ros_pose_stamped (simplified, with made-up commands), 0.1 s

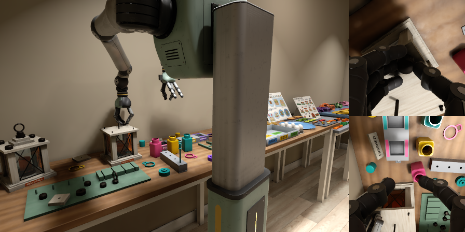R 477 -199 324, -1 0 -100, -100 7 1, 29, tips 0 -24 145, 23 103 129, 0 23 146, -23 101 131. L 618 21 189, 0 0 -100, -66 -75 0, 18, tips 0 17 144, 23 -9 144, 0 -19 148, -23 -12 144. Base. Camera -416 543 426, 74 -65 -18, -66 -75 -2
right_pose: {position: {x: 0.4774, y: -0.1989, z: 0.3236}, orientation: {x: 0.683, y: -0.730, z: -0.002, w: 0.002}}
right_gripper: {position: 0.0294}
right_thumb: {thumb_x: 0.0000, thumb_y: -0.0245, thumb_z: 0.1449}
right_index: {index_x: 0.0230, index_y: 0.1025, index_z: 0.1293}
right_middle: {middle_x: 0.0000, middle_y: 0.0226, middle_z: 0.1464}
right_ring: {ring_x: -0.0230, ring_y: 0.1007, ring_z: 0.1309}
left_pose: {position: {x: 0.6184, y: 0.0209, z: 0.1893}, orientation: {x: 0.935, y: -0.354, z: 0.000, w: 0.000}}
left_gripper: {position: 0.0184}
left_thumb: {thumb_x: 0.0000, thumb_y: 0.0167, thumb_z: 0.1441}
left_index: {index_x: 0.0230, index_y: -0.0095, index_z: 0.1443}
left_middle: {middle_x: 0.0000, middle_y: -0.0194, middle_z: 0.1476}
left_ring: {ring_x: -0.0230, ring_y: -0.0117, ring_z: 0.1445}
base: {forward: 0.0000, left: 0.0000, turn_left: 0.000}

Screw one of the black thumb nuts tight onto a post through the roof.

right_pose: {position: {x: 0.4779, y: -0.1993, z: 0.3232}, orientation: {x: 0.683, y: -0.730, z: -0.003, w: 0.002}}
right_gripper: {position: 0.0298}
right_thumb: {thumb_x: 0.0000, thumb_y: -0.0250, thumb_z: 0.1448}
right_index: {index_x: 0.0230, index_y: 0.1017, index_z: 0.1297}
right_middle: {middle_x: 0.0000, middle_y: 0.0224, middle_z: 0.1464}
right_ring: {ring_x: -0.0230, ring_y: 0.1035, ring_z: 0.1283}
left_pose: {position: {x: 0.6189, y: 0.0213, z: 0.1884}, orientation: {x: 0.927, y: -0.374, z: 0.001, w: 0.000}}
left_gripper: {position: 0.0033}
left_thumb: {thumb_x: 0.0000, thumb_y: 0.0091, thumb_z: 0.1417}
left_index: {index_x: 0.0230, index_y: -0.0088, index_z: 0.1449}
left_middle: {middle_x: 0.0000, middle_y: -0.0064, middle_z: 0.1435}
left_ring: {ring_x: -0.0230, ring_y: -0.0118, ring_z: 0.1444}
base: {forward: 0.0001, left: -0.0001, turn_left: 0.000}
